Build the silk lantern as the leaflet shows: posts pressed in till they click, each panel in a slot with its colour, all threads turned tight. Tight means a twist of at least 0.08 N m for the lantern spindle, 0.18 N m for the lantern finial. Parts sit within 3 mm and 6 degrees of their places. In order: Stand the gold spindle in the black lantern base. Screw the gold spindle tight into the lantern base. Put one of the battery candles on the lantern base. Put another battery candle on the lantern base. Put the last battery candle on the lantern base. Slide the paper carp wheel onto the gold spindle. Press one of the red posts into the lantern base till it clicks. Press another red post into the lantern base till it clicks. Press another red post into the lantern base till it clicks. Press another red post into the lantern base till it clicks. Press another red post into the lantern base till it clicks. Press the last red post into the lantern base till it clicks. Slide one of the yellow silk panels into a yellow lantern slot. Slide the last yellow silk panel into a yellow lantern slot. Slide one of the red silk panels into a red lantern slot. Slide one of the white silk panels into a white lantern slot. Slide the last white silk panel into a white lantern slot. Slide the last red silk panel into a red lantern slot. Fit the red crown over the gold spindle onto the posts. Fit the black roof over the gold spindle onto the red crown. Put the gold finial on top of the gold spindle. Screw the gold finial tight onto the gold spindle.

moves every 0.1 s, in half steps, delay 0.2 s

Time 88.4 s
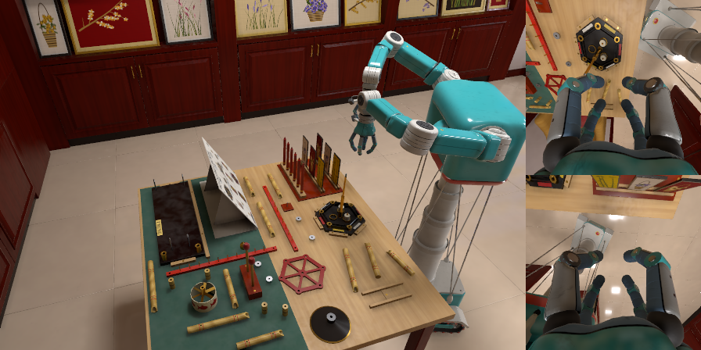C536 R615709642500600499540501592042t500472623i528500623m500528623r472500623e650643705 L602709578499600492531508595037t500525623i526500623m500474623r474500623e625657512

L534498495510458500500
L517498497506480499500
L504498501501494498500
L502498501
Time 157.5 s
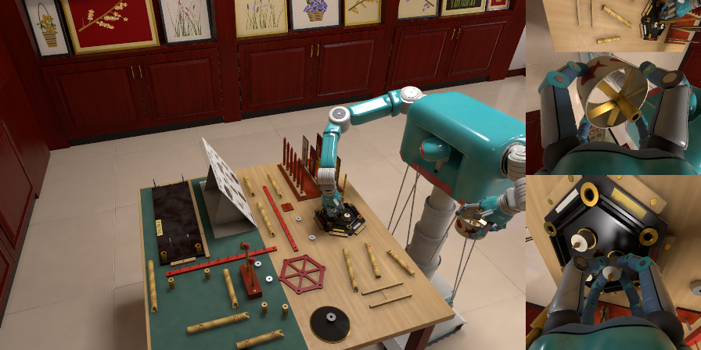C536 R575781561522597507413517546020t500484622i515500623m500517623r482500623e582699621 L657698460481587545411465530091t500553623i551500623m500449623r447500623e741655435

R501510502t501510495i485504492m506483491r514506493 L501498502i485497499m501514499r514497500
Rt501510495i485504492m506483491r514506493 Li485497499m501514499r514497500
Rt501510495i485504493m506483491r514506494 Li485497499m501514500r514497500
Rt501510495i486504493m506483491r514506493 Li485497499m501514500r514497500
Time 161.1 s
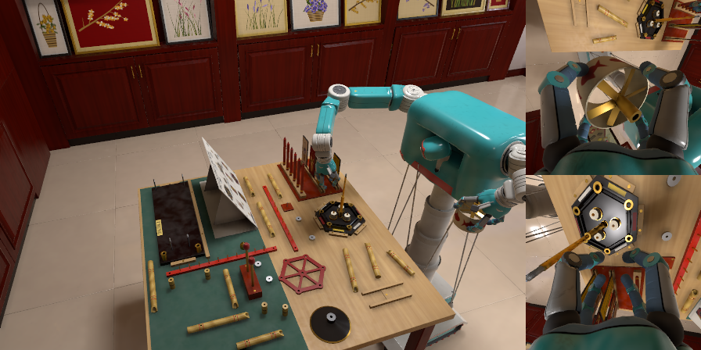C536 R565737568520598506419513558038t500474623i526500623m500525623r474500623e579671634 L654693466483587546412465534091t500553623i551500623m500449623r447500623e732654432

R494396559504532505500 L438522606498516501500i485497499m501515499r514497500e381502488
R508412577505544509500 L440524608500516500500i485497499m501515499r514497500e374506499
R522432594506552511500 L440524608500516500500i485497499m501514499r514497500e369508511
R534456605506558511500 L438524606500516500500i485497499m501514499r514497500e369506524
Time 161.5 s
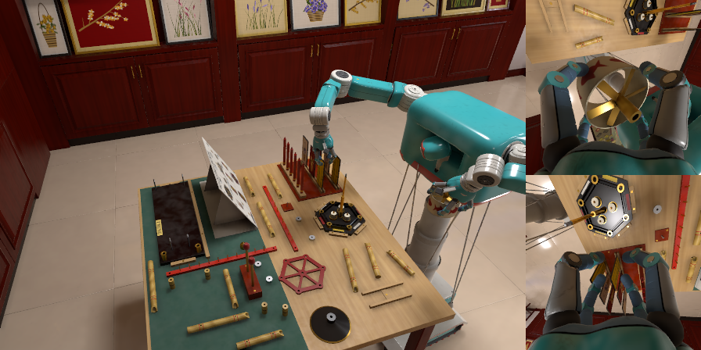C536 R562715579517598505433508573038t500474623i526500623m500525623r474500623e583659646 L640698489489588546417467545091t500553623i551500623m500449623r447500623e706654430

R542474610506564511500 L438524606501518502500i485497499m501514499r514497500
R549488612504566511500 L439524604499518503500i485497499m501514500r514497500
R550494610502566512500 L439522604501516502500i485497499m501514500r514497500
R550498608501564510500 L438524606501516502500i485497499m501514500r514497500
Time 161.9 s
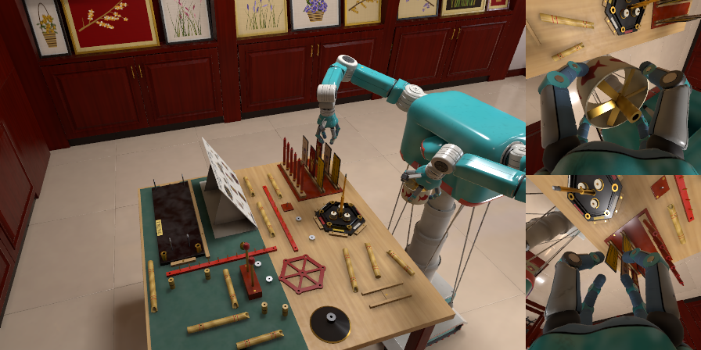C536 R569707602509600503471500596038t500474623i526500623m500525623r474500623e595654671 L627704512496588547424467555091t500553623i551500623m500449623r447500623e678656438

R549498604501562508500 L438524606501516502500i485497499m501515499r514497500
R540498586501552508500 L438524606501516502500i485497499m501515499r514497500e405514590
R528498560500536506500 L437524605501516502500i485497499m501514499r514497500
R515498533501520502500 L439524602503516501500i485497499m501514499r514497500
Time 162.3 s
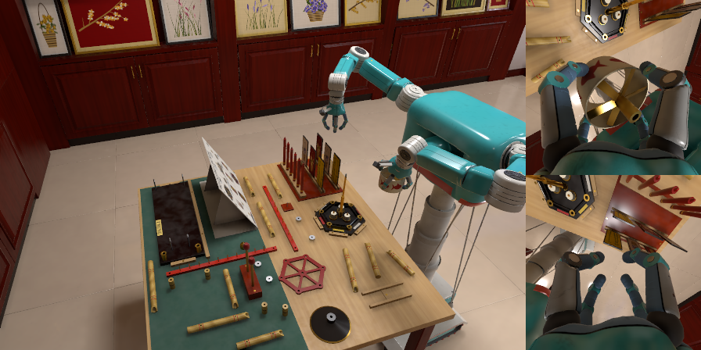C536 R579707625502600500518499598038t500474623i526500623m500525623r474500623e614653691 L613710536502588547431467564091t500553623i551500623m500449623r447500623e654660455

R506498513 L440524599503516501500i485497499m501514499r514497500
L451518581503512501500i485497499m501514500r514497500
R502496499500500500500 L467510555501508502500i485497499m501514500r514497500
R502496499 L486502528501504502500i485497499m501514500r514497500
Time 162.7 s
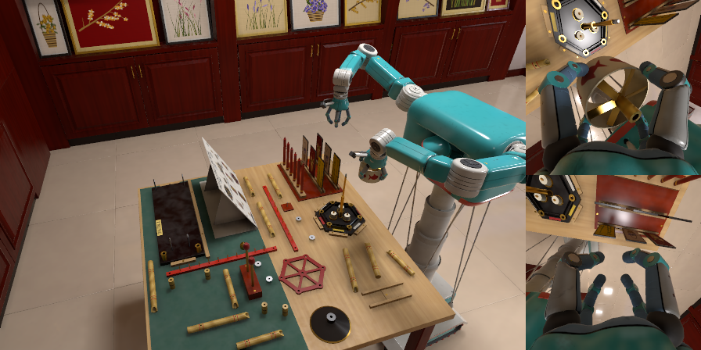C536 R582707631500600500531500595038t500474623i526500623m500525623r474500623e618653694 L601715555507587548438466571091t500553623i551500623m500449623r447500623e643665472

Li485497499m501515499r514497500
L500498500i485497499m501515499r514497500
Li485497499m501515499r514497500
Li485497499m501514499r514497500
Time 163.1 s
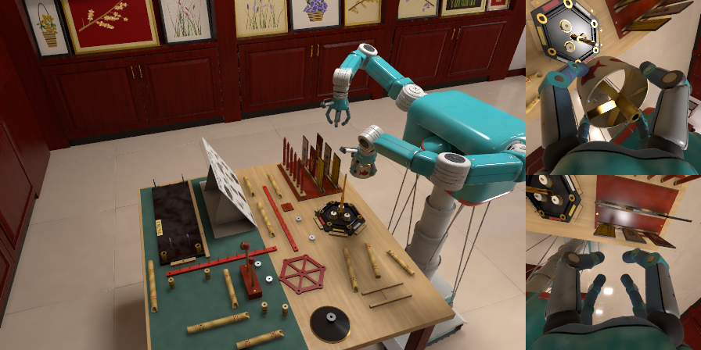C536 R582707631500600500531500595038t500474623i526500623m500525623r474500623e618653694 L597717563509587548442465573091t500553623i551500623m500449623r447500623e639667481

Li485497499m501514499r514497500
Li485497499m501514499r514497500
Li485497499m501514500r514497500
Li485497499m501514500r514497500
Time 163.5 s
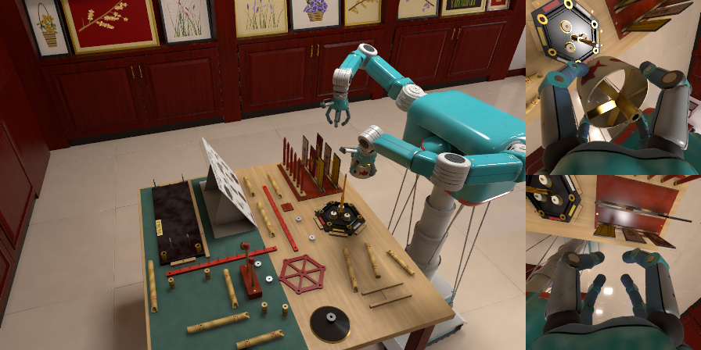C536 R582707631500600500531500595038t500474623i526500623m500525623r474500623e618653694 L597717563508587548441465573091t500553623i551500623m500449623r447500623e639667481

L494496502i485497499m501514500r514497500
L486496502i485497499m501515499r514497500
L470496505i485497499m501515499r515497500
L454496508i485497499m501515499r515497500
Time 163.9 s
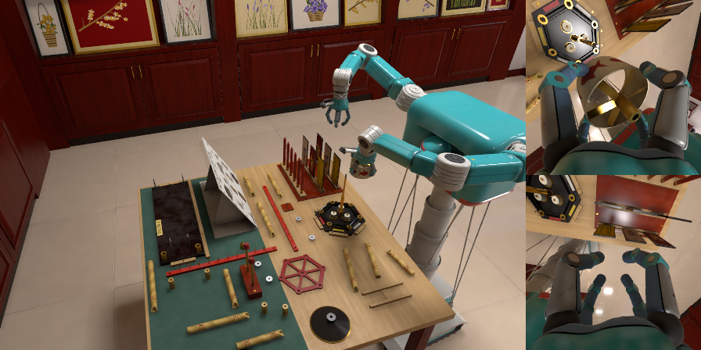C536 R582707631500600500531500595038t500474623i526500623m500525623r474500623e618653694 L596717563508587548441465573091t500553623i551500623m500449623r447500623e638668482

L446500509i485497499m501514499r514497500
L449508510i485497499m501514499r514497499
L466522507i485497499m501514499r514497499
L488538502i485497500m501514500r514497500
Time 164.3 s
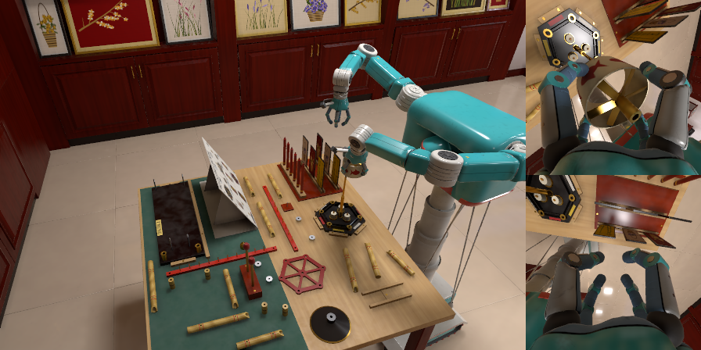C536 R581707631500600500531500595038t500474623i526500623m500525623r474500623e618653694 L586718565509587548441465573091t500553623i551500623m500449623r447500623e636670492

L500546500i485497499m501514499r514497500
L502546499i484497499m501514499r514497500
L503538501i484497499m501514500r514497500
L503530501i484497499m501514500r514497500
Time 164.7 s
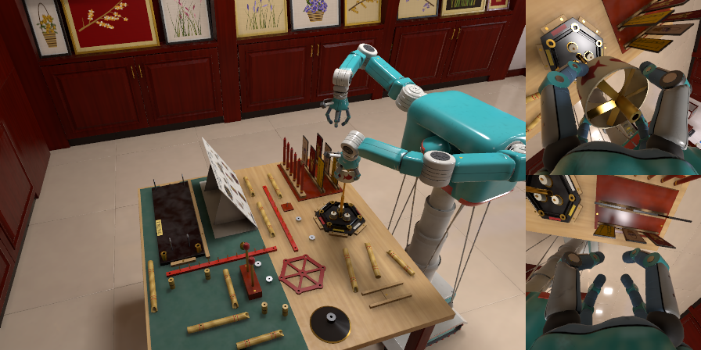C536 R582707631500600500531500595038t500474623i526500623m500525623r474500623e618653694 L583726565509587548441465573091t500553623i551500623m500449623r447500623e635676494

L503522501i484497499m501514500r514497500
L500522500i484497499m501515499r514497500
L500522500i484497499m501515499r514497500
L502522499i484497499m501515499r514497500
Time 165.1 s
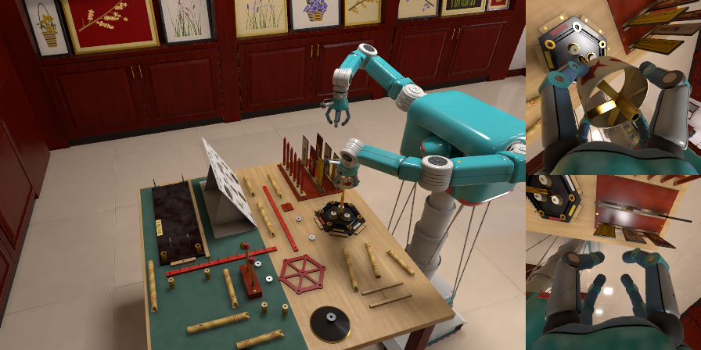C536 R582707631500600500531500595038t500474623i526500623m500525623r474500623e618653694 L583733565509587548441465573091t500553623i551500623m500449623r447500623e635680494

L503514501i484497499m501514499r514497500
L503504501i484497499m501514499r514497500
Li484497499m501514499r514497500
Li484497499m501514500r514497500
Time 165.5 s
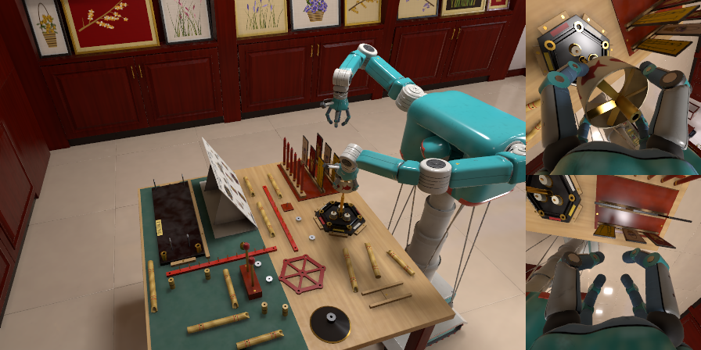C536 R581707631500600500531500595038t500474623i526500623m500525623r474500623e618653694 L583738565509587548441465573091t500553623i551500623m500449623r447500623e635682495

Li484497499m501514500r514497500
Li484497499m501514500r514497500
Li483497499m501516499r516497500
L500504500t500479499i469496495m501529496r531496496
L500514500t500467494i454497486m501545487r547497487
L503530501t500465492i451497483m501548484r549497484
L503544501i452497483m501548484r549497484
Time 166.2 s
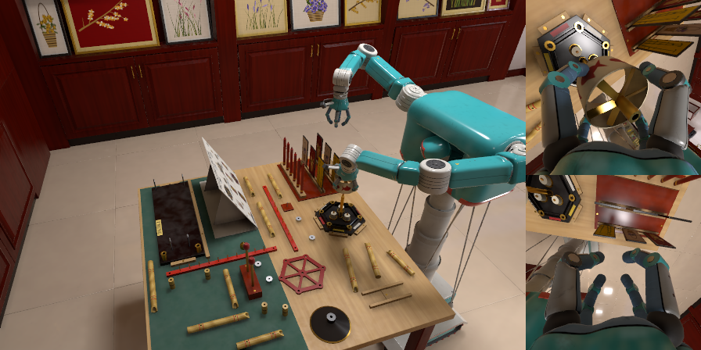C536 R582707631500600500531500595038t500474623i526500623m500525623r474500623e618653694 L583739565508587548441465573090t500552623i550500623m500449623r448500623e635682495

L502554499i452497483m501548485r549497485
L501556497i452497483m501548485r549497485
L502558499t500466493i452497483m501548485r549497485
L502558499i452497483m501548485r549497485
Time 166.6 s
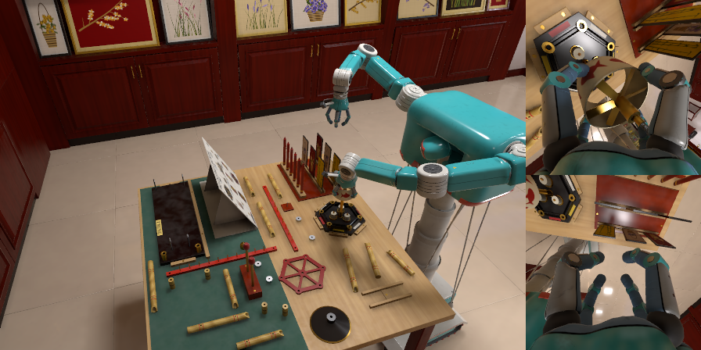C536 R581707631500600500531500595038t500474623i526500623m500525623r474500623e618653694 L583749566509587548441465573088t500552623i549500623m500450623r449500623e635687496

L500546500i452497483m501548485r549497485
L500532500t500470495i456498486m501544487r545498487
L501518497t500486499i478498497m501521498r522498498
Lt500501500i500500501m500499500r500500501
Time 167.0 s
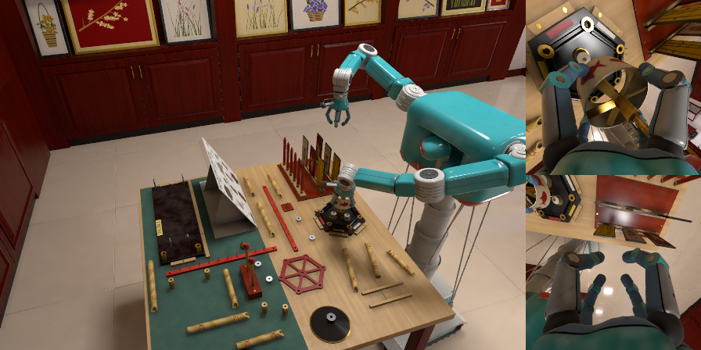C536 R581707631500600500531500595038t500474623i526500623m500525623r474500623e618653694 L583760566509587548441465573088t500552623i549500623m500450623r449500623e636695499

L502500499498500501500t500501500i502500500m500498500r498500500
Lt500502500i502500500m500497500r498500500
L500498500t500503500i503500500m500497500r497500500
Lt500507500i509500500m500492500r493500500
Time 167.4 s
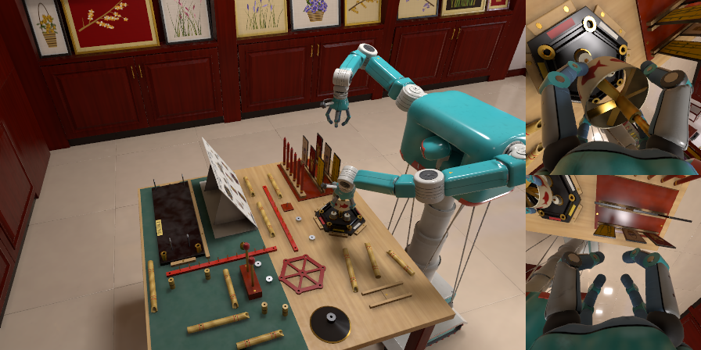C536 R582707631500600500531500595038t500474623i526500623m500525623r474500623e618653694 L583762566508588548441466573095t500555623i552500623m500447623r446500623e637696500

Li507500500m500493500r493500500
Lt500503501m500496500r497500500
Lt500499501
hold
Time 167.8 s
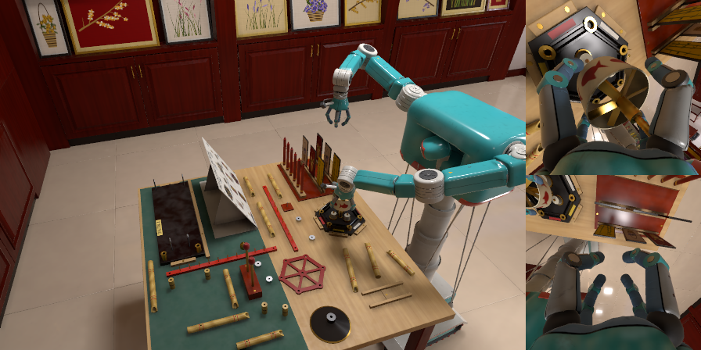C536 R581707631500600500531500595038t500474623i526500623m500525623r474500623e618653694 L583762565508588548441466573107t500561623i559500623m500440624r439500624e637696500

Lt500499500
hold
hold
hold
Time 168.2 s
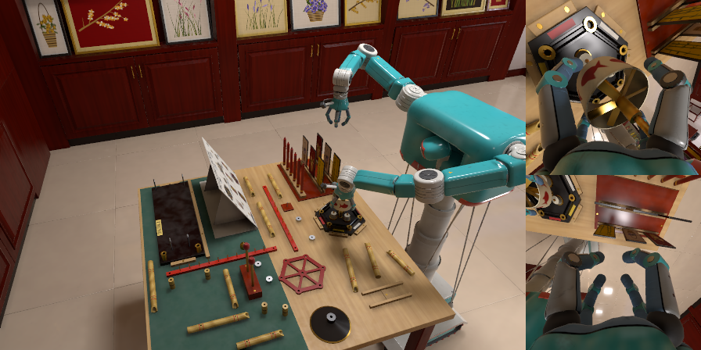C536 R581707631500600500531500595038t500474623i526500623m500525623r474500623e618653694 L583762566508587548441466573106t500560624i559500623m500440624r440500623e637696500

hold
hold
hold
R489506493500502500500t500504500i496500500m500496500r504500500 L501480497
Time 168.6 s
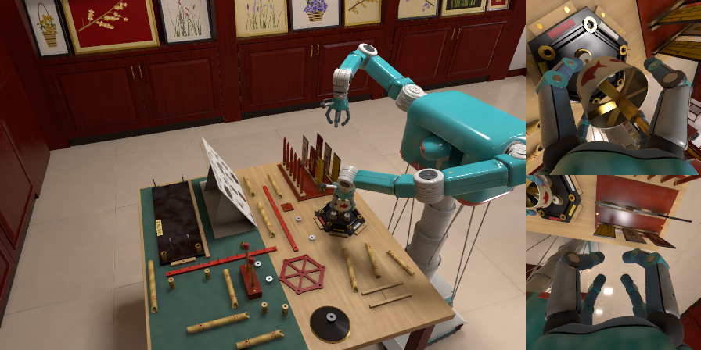C536 R581707631500600500531500595038t500474623i526500623m500525623r474500623e618653694 L583762566508588548441466573106t500560623i559500623m500440624r440500623e637696500

R473518481500504500500 L501460496
R448536464500506500500t500501500i497500499m500496499r504500499 L499434490
R427550450500508500500t500509497i486500495m500485494r515500494 L502418480
R414560444500510500500t500502500i496500499m500496499r504500499e422516435 L510418446496496499500
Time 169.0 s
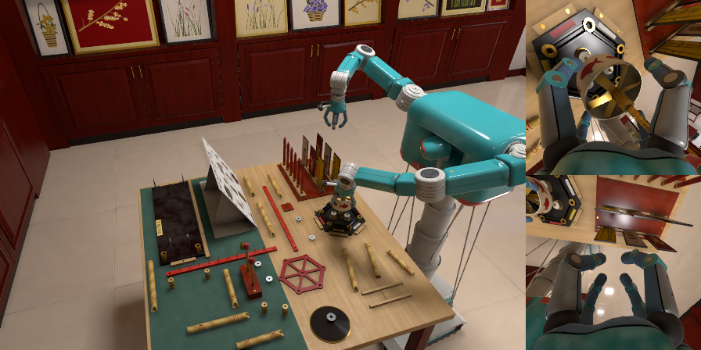C536 R575711627500600500533500594031t500477623i523500623m500522623r478500623e611654690 L583754564508588548441466573106t500560623i559500623m500440624r440500623e636691497

R411564440501512502500t500507497i490500496m500490496r510500496e427518429 L520428412492492496500
R411562439499512503500t500496502i506500503m500507503r493500503 L524432393490490495500
R413562440499510503500e463518457 L528436392488490495500e529440413
R423562449501508502500e446540425 L526438393488490495500e535440419
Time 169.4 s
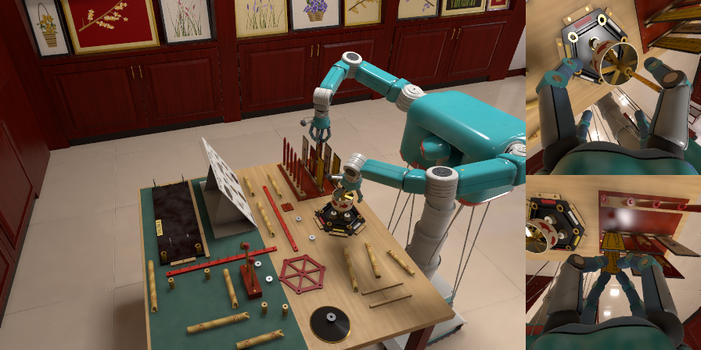C536 R556725614501600500541500591018t500483621i515500620m500514620r486500620e595659674 L586739547507590543437470572106t500560623i559500623m500440624r440500623e639679479

R436558458502508499500e454544431 L526438393488490495500
R464546474 L526436391489490497500
R489528493 L526436391489490497500
R503512503 L531436393489490497500
